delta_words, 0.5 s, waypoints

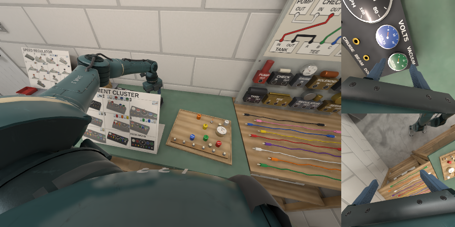R 553 131 -81, 0 100 0, -86 0 52, 110. L -107 493 605, 0 100 0, 80 0 59, 63. Base. Head 31 47. Camera 576, 0 73 68, 100 0 0

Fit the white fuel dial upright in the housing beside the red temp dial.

R right 0 L right 83 up 22 near 50 ccw 43 open 5 B500500500 E499500
